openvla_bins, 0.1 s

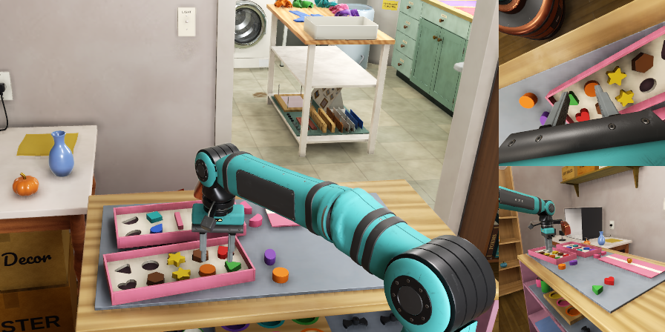R -72 200 1339, -5 90 44, -100 -3 -5, 47. Base. Camera 852, 4 -90 -44

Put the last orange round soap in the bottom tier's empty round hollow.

147 127 131 128 129 129 110 128 128 128
